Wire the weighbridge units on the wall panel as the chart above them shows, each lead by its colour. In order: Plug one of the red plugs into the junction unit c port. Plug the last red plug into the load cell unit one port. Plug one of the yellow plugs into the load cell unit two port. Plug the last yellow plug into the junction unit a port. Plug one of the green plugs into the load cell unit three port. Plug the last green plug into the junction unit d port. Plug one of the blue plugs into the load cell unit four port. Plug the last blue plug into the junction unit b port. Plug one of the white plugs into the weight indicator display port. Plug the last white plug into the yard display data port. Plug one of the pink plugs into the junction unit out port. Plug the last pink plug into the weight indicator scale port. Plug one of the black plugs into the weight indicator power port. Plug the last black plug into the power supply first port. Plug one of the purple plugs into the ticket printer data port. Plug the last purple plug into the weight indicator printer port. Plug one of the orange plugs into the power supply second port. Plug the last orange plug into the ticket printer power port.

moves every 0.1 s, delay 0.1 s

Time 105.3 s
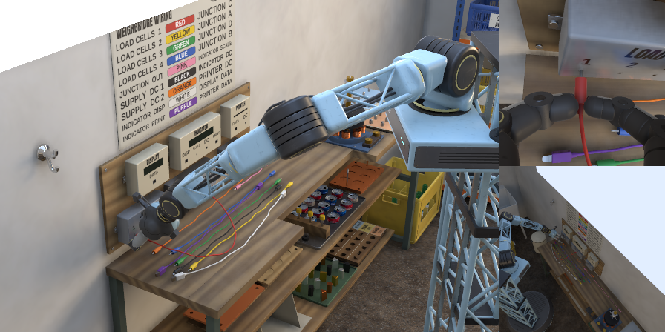C527 R425794696453573550556481581005t500484659i530595676m500512661r470594676e527668609

R501502501512496517500i500498501r500499501e517531485
R501501501512496517500t500515490m500477485r500499501
R502502501512496517500t500517488i500501500m500475482r500501500
R502502501512496517500t500519487m500472480
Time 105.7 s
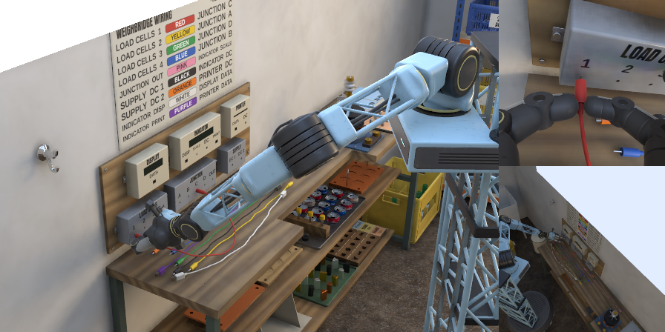C527 R424794696436551557556481581005t500484659i530593677m500512661r470593677e533678604

R501503501512496517500t500521485i500501499m500469476e514540499
R501502500509497513500t500522484m500467474r500501499e504523505
hold
Ri500501500
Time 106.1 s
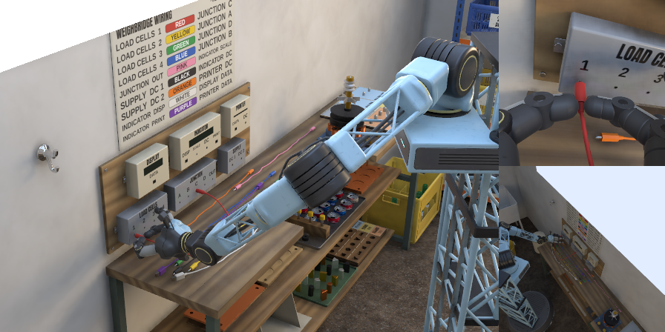C527 R425794696424527559556481581005t500484659i530593677m500512661r470593677e538693602

hold
Rt500521484m500468474
R499499501t500518487i500495502m500472479r500495502
R498499502t500515489i500492503m500476483r500492503
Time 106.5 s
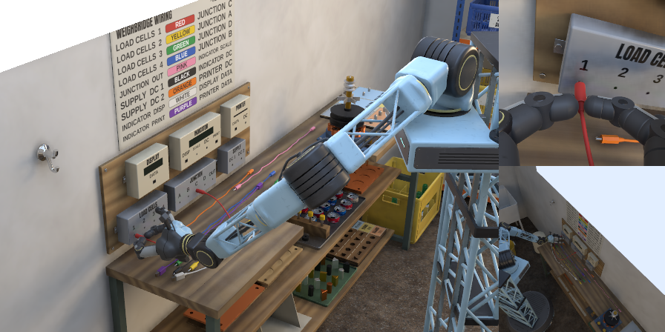C527 R425794696424526559556481581005t500484659i530595676m500512661r470594676e538694602

R496499502t500512492m500481488
R495499503t500513491i500499501m500479486r500499501
R494499504t500515489i500503499m500476483r500504499
R494500505t500517488i500505498m500473481r500506498
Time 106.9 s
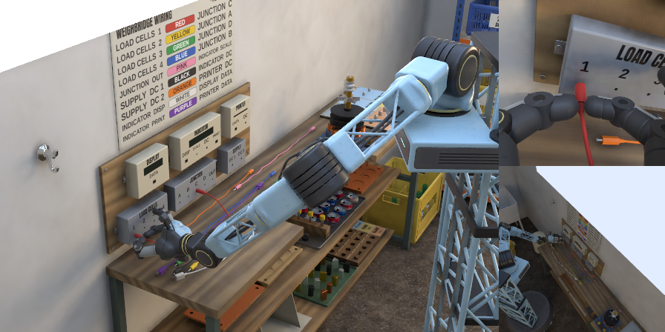C527 R424794696424526559556481581005t500484658i530588679m500512661r470587679e538693603

R492500505t500519487i500504498m500470478
R492500506t500521485m500468475r500503499
R491499506i500502499m500467475r500502499
hold
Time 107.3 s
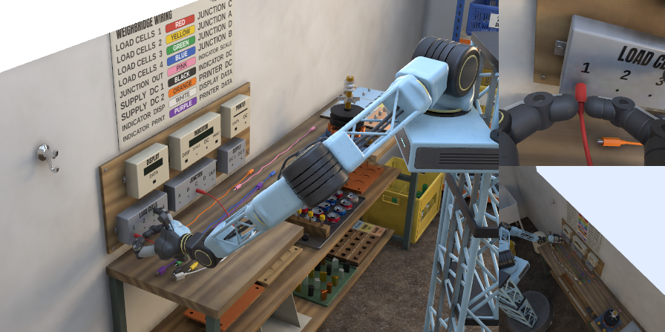C527 R424794696424526559556481581005t500484658i530593677m500512660r470593677e538693603

hold
R495500504
hold
Rt500520487m500470478
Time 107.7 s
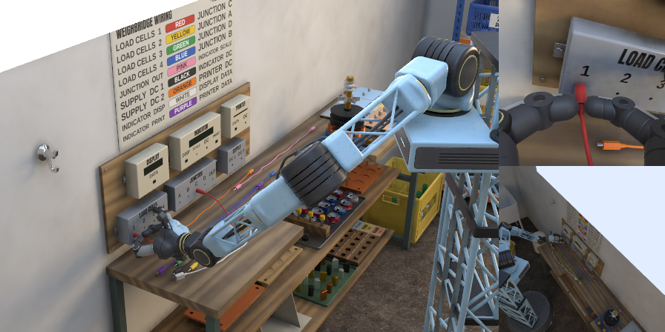C527 R423794697424526559556481581005t500484658i530594677m500513660r470594676e537694604

R496500504t500509495m500485492
R498500503t500499500m500499500
R498500502m500500501
R498500502t500499500m500501500
Rt500499500m500502500
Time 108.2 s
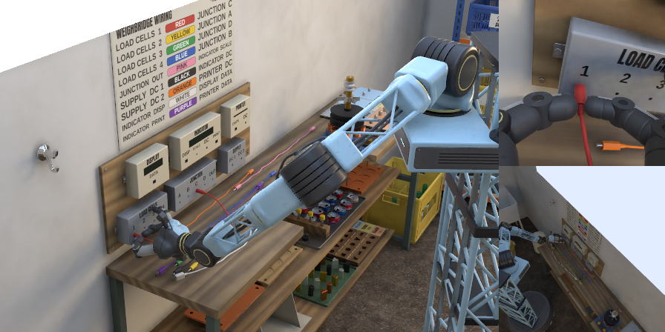C527 R422794698424526559556481581006t500483658i530594677m500512661r470594676e537694604

Rt500497500m500503500
Rt500496500m500504500
Rt500495500
Rt500498500i500502499r500502499
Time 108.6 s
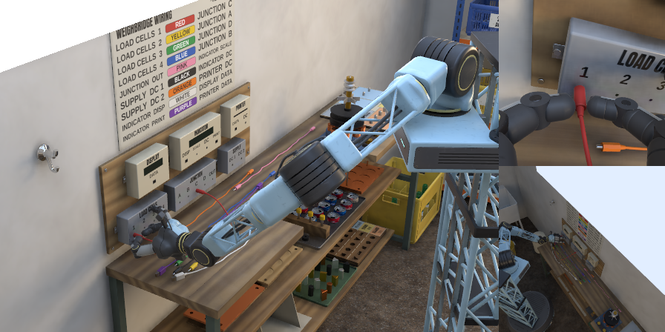C527 R422794698424526559556481581012t500481658i530594677m500516661r470594676e536694605

Rt500501500i500515492r500515492
Ri500517491r500517491
Ri500517490r500517490
Ri500515490r500515489
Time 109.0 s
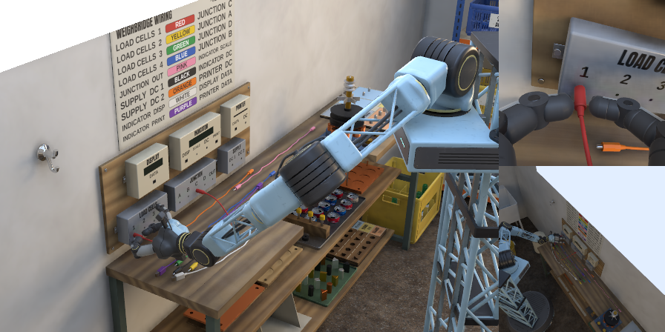C527 R422794698424526559556481581014t500480658i530607670m500517661r470608669e536694605

Ri500513490r500513490
Ri500510492m500499499
Ri500507495e495494503
Rr500504497e486485509
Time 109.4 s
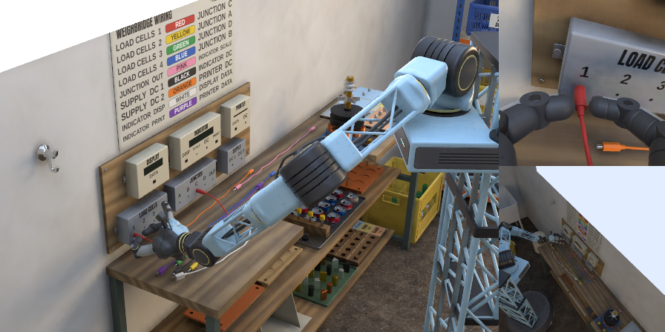C527 R422794698424526559556481581013t500481658i530622659m500517660r470622659e537694604

Re479478515
R500501501e478476518
Re478477520
Re479478521
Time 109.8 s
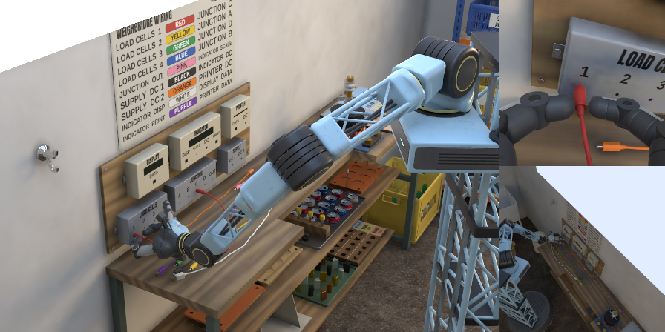C527 R422794698424526559556481580012t500481658i530625657m500516660r470625656e530686609

R500500500e479479523
Re480479524
R501501500e481481525
Re482482526
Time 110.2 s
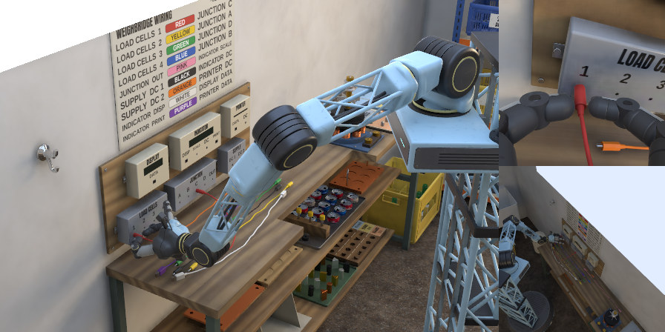C527 R422794698424525560556481580012t500481658i530625657m500516660r470625656e521678618

R500501500500499499500e482484528
Re482485530
Re483487531
Re485488530
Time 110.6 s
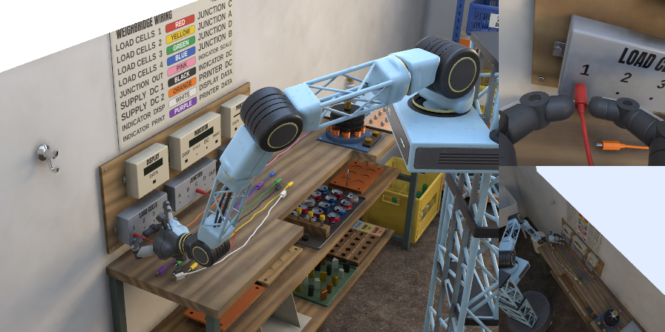C527 R422794698424526559556480581012t500481658i530625657m500516660r470625656e514671629

Re486489531
Re487491531
R500500500e487492534
Re488495534
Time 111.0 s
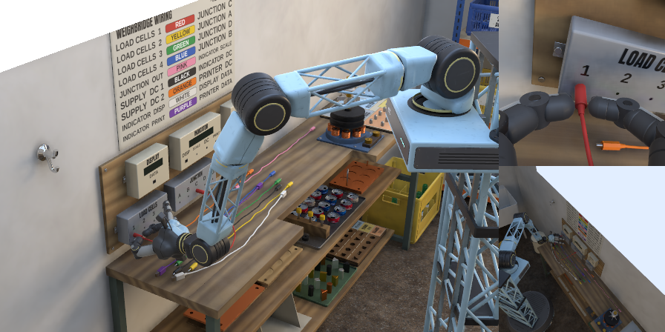C527 R422794698424526559556480581012t500481658i530625657m500516660r470625657e508667642

Re490495532
hold
hold
hold
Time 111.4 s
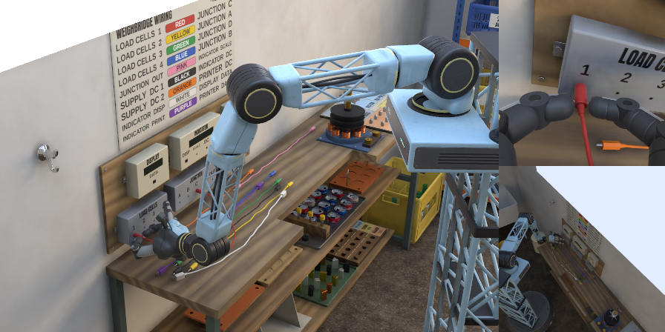C527 R422794698424526559556480581012t500481658i530625657m500516660r470625657e504665653

hold
hold
R506493495
R513485490
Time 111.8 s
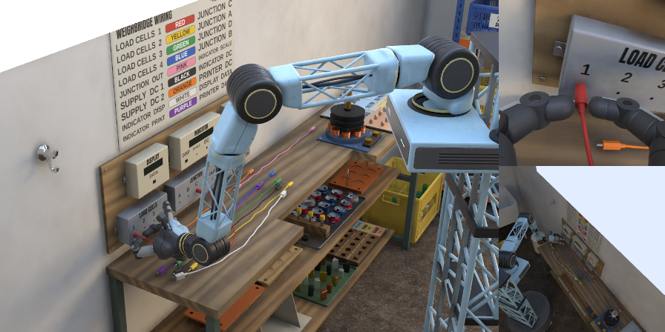C527 R422794698424526559556480581012t500481658i530624657m500516660r470625657e504665653

R521479490499502500500
R526479497498504500500
R532484513496508500500
R537489528494512501500
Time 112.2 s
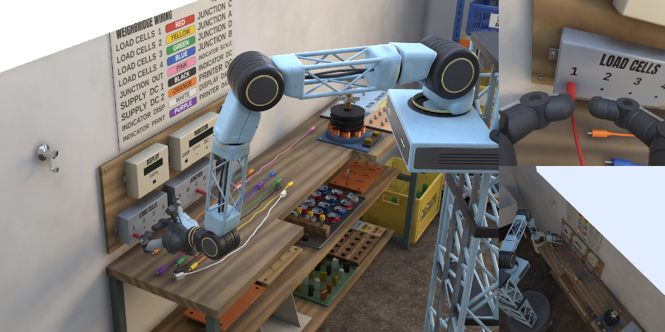C527 R431786695425527561558482579012t500481658i530624657m500516660r470625657e505656650

R539494539492515501500
R539497542492516500500
R539498542492516500500
R540499542492516500500
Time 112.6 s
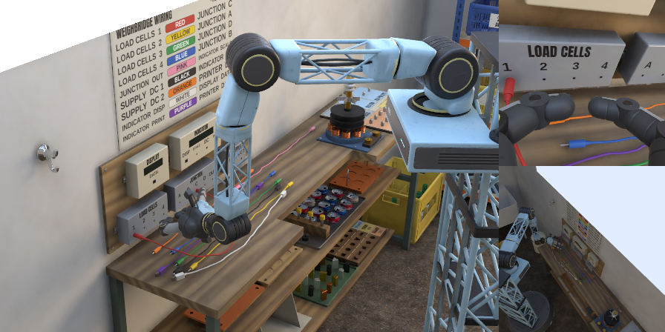C527 R447784710438534571573490568012t500481658i530624657m500516660r470625657e503647659

R540499542492516500500
R540500542492516500500
R540500542492515500500
R540499543491515499500
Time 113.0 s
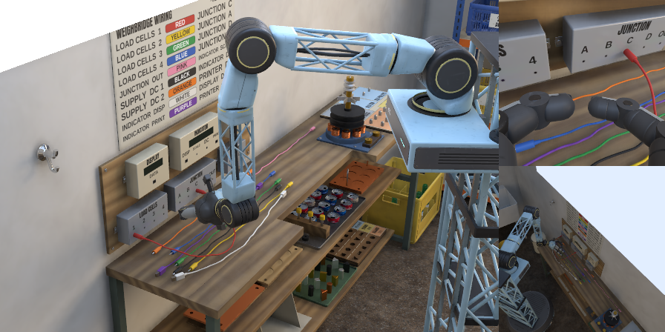C527 R463784727453542578585498552012t500481658i530624657m500516660r470625657e502641672

R540499543491516499500
R539498542492516500500
R539499542492515500500
R539499542492515500500
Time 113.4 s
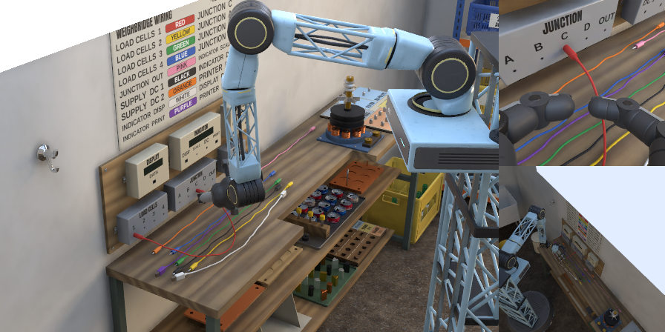C527 R479784744470551580594503533012t500481658i530624657m500516660r470625657e502634688

R539499542492516499500
R539500542492515499500
R539501542491515500500
R540504542491515500500
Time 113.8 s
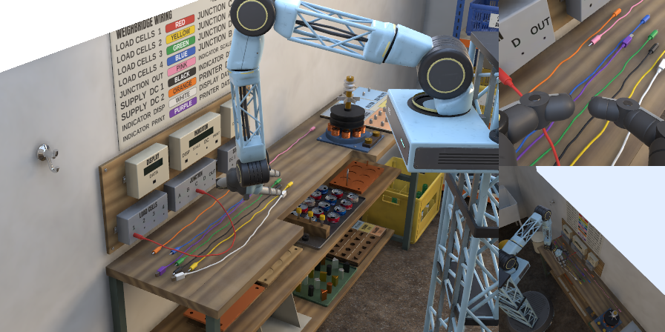C527 R495784761487560579599505513012t500481658i530624657m500516660r470625657e505628705

R539505542492515500500
R539508541492515499500
R538511541491515500500
R538512542491515500500
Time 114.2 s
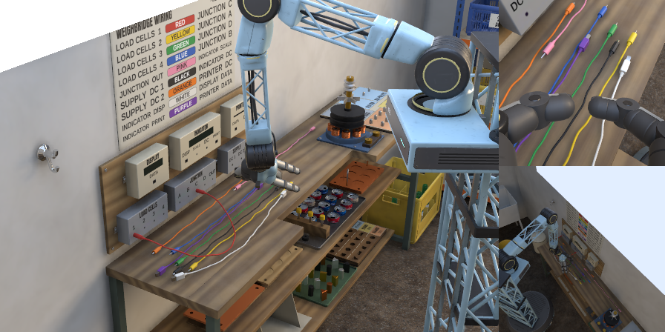C527 R511787778502569572599506491012t500481658i530624657m500516660r470625657e510624724

R539513542491515500500
R538514541492515500500
R538514540492515500500
R538514541492515500500
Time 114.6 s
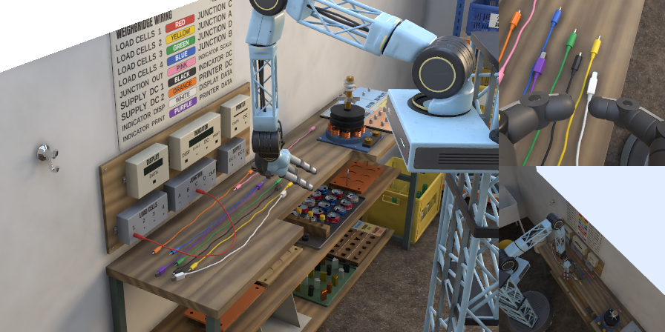C527 R527792795516577562595504470012t500481658i530624657m500516660r470625657e518624742

R535515540492514500500
R530517537492512500500
R519520531494509500500
R508523524496506500500
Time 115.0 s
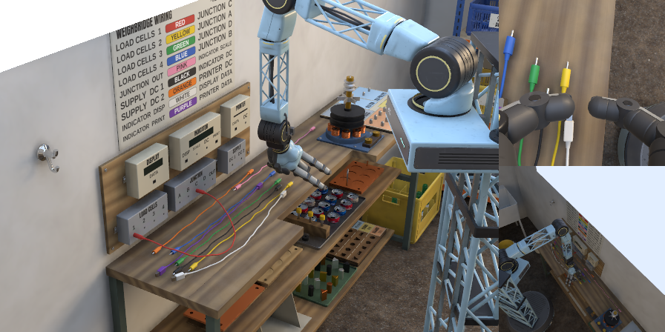C527 R540799811527583549588500453012t500481658i530624657m500516660r470625657e527627759

R498524515
R493520510
R494512505
hold
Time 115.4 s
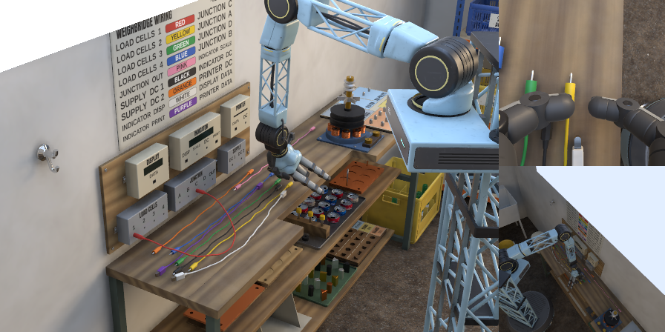C527 R540808817529584546586498450012t500481658i530624657m500516660r470625657e531636765

R499500500
hold
hold
R496505502500502500500
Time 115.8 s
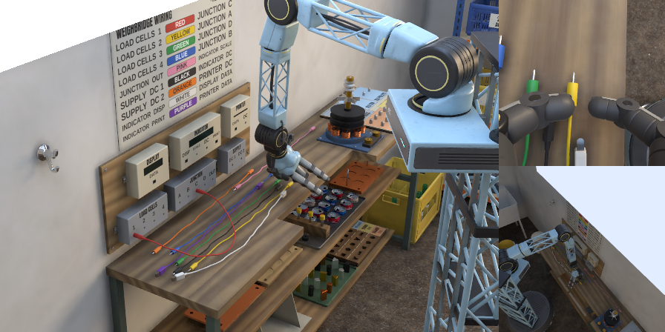C527 R539808817529584546586498450012t500481658i530624657m500516660r470625657e530637766

R493509503500504500500
R493512503
R495511501500502500500
R498511500
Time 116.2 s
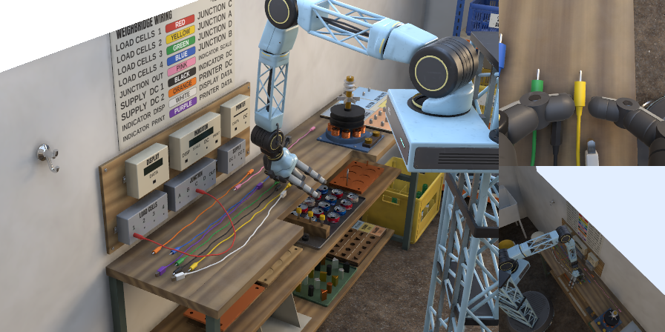C527 R537812818531584545584498447012t500481658i530624657m500516660r470625657e531641767

R499509500
hold
hold
hold
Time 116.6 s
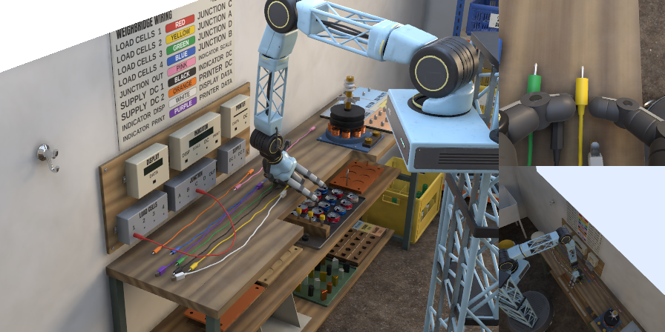C527 R537815818530584545584499446011t500482657i530624657m500516660r470625657e531644767

R500501500
hold
hold
R500501500
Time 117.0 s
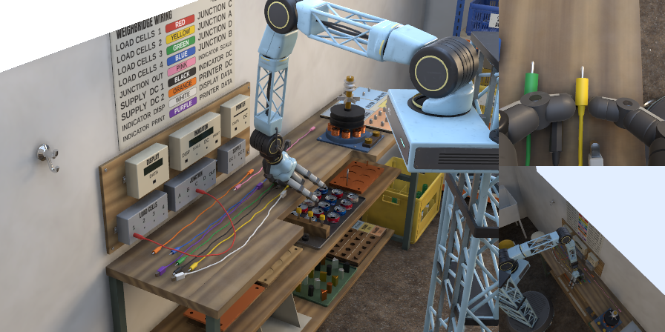C527 R537815818531584545584498446012t500481658i530624657m500516660r470625657e531645768

R500502500
hold
hold
Rt500499501
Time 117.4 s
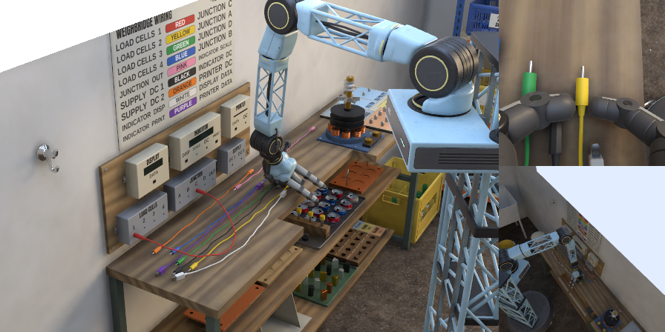C527 R537815818531584545584498446012t500481657i530624657m500516660r470625657e531645768

Rt500503500m500497500
Rt500504500m500495500
hold
Rt500501500m500500501
Rt500501499i500498502m500496497r500497503
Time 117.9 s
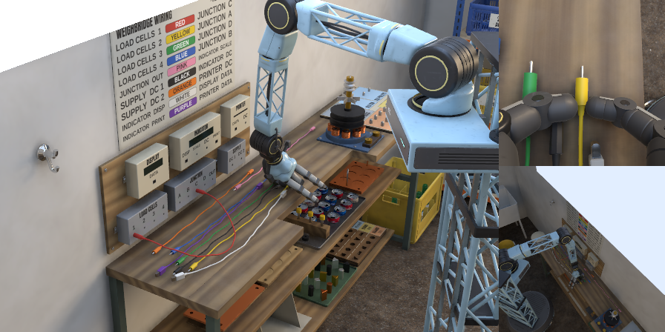C527 R537815818531584545584498446007t500484657i530624657m500514660r470625657e531645768

Ri500496503r500495505
Rt500502499m500494497
Ri500497503m500495498
Ri500494504r500498502
